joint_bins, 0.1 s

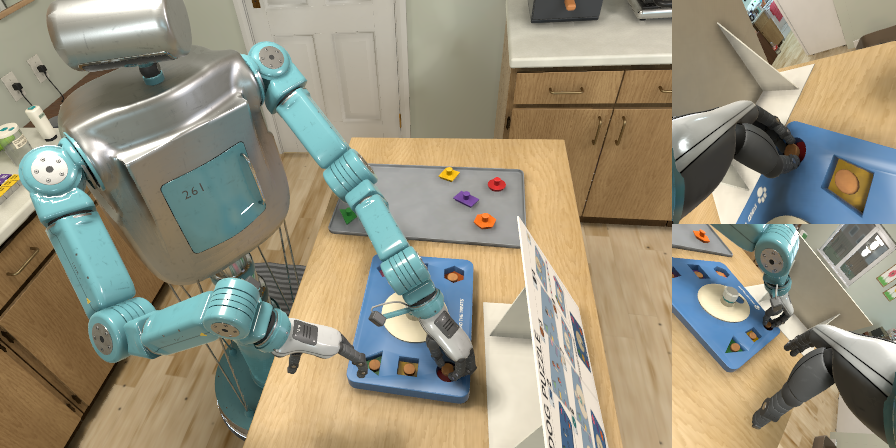R joints 47 13 -31 90 41 -84 -8, 542 -74 162, 0 0 -100, 70 71 0, 96, tips 15 -12 123, 21 106 124, 4 106 125. L joints 53 3 -38 50 9 -60 36, 651 121 44, 0 0 -100, -100 -9 0, 15, tips 15 -30 124, 24 -60 125, 6 -59 126. Torso joints 402. Base. Camera 931 -263 883, -60 41 -68, 66 74 -14

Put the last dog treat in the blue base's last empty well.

128 128 128 128 128 128 128 255 128 128 128 128 128 128 128 128 128 128 128 128 128 128 128 128 1 127 133 129 130 125 129 128 126 128 128 128 128 128
